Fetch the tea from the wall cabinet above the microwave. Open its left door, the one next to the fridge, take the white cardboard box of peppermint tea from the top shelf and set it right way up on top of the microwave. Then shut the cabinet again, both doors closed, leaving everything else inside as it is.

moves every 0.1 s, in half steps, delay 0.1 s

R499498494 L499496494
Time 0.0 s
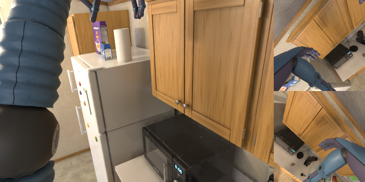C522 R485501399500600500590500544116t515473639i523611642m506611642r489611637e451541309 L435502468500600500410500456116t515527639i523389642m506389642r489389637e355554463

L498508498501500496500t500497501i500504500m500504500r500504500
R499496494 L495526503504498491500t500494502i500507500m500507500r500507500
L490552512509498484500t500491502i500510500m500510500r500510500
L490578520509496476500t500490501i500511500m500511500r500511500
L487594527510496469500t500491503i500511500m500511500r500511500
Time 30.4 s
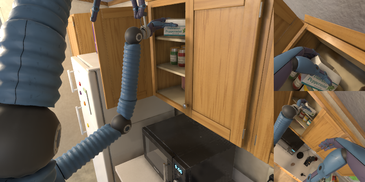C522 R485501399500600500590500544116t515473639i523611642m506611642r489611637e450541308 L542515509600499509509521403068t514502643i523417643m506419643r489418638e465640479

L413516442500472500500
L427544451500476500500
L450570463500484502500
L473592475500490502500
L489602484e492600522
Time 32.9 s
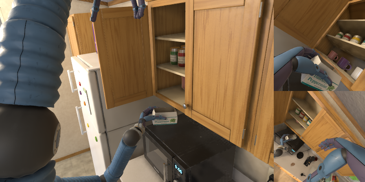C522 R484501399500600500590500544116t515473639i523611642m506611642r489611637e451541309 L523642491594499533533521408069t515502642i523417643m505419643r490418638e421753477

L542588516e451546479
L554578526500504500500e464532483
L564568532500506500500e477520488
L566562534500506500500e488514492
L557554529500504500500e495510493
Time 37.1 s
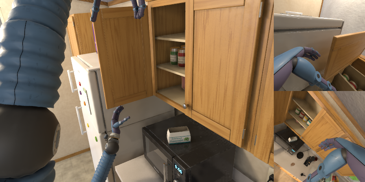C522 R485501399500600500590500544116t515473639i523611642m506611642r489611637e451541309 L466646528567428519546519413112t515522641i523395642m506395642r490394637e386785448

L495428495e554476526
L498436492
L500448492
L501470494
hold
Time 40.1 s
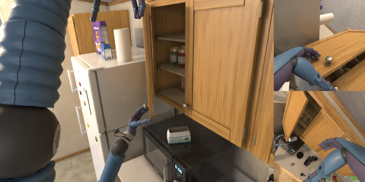C522 R485501399500600500590500544116t515473639i523611642m506611642r489611637e451541309 L508628480586448500507511401112t515522641i523395642m506395642r490394637e411766468

L568488493493510518500e536456536
L563488498493510518500e533456532
L557488501495508517500e528460529
L554488504497506515500e527462525
L548488507497504515500e525464524
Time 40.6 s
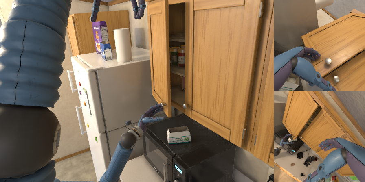C522 R485501399500600500590500544116t515473639i523611642m506611642r489611637e451541309 L526626480592462496498506400112t515522641i523395642m506395642r490394637e421755476

L544490508497504515500e523464522
L539490511496504513500e520466520
L535490511496502513500e518470519
L530490508496502511500e517472515
L528490509498502511500
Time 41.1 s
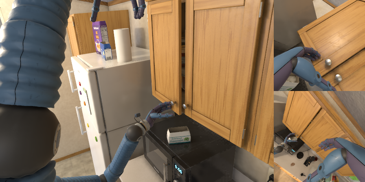C522 R485501399500600500590500544116t515473639i523611642m506611642r489611637e450541309 L537625484596473494495502400112t515522641i523395642m506395642r490394637e427746481

L526490507498502511500
L524492506498502509500
L513494502
L502494498
L487494488r500499500
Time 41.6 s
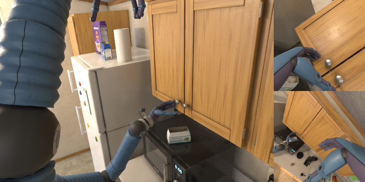C522 R484501399500600500590500544116t515473639i523611642m506611642r489611637e451541309 L541625486597478494494500400112t515522641i523395642m506396642r490395637e430742482

L469494478e487506505
L446492464e479508506
L427488453e479510506
L420486447e482510504
L422488448e484510503
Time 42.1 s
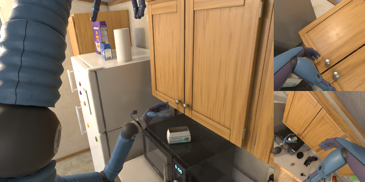C522 R484501399500600500590500544116t515473639i523611642m506611642r489611637e450541309 L527623477597478494493500400112t515522641i523395642m506395642r490395637e426744483

L439488459e488504502
L460492471e490504502
L480496484
hold
hold
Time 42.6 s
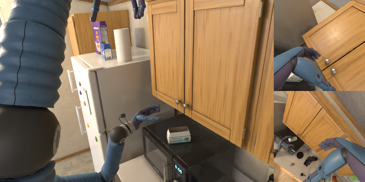C522 R485501399500600500590500544116t515473639i523611642m506611642r489611637e451541309 L517622471597478494493500400112t515522641i523395642m506395642r490395637e425745484

hold
hold
hold
hold
hold
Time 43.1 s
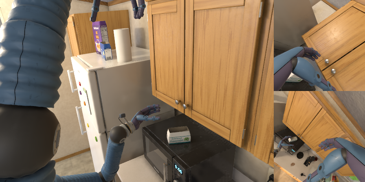C522 R484501399500600500590500544116t515473639i523611642m506611642r489611637e450541309 L517622471597478493493500400112t515522641i523395642m506395642r490395637e425745484

hold
hold
hold
hold
hold
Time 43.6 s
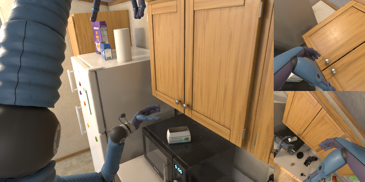C522 R485501399500600500590500544116t515473639i523611642m506611642r489611637e450541309 L517622471597478493493500400112t515522641i523395642m506395642r490395637e425745484

hold
hold
hold
hold
hold
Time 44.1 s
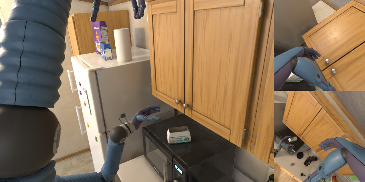C522 R485501399500600500590500544116t515473639i523611642m506611642r489611637e450541309 L517622471597478493493500400112t515522641i523395642m506395642r490395637e425745484

done
